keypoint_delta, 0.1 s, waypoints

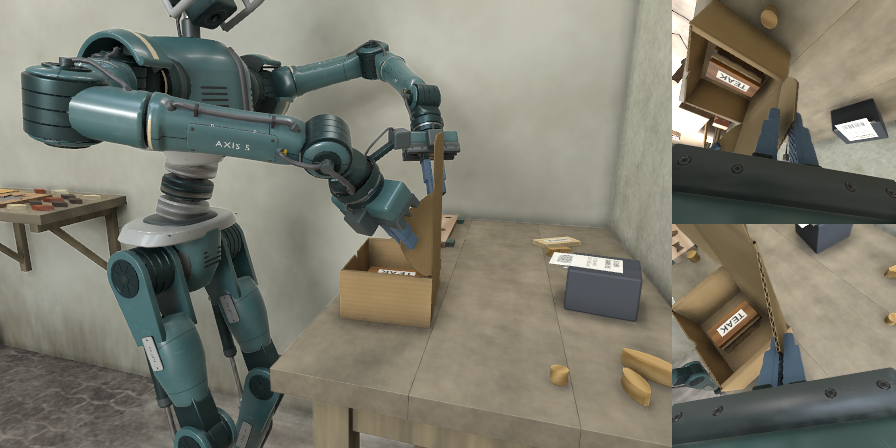R 104 188 679, 56 69 46, 65 -1 -76, 2. L 203 159 955, 7 86 -50, 99 -1 13, 12. Base. Camera 346, 0 23 97, 100 1 0

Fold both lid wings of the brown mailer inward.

R479499537532502456518502457 L466500488525500517538500503 B500500500
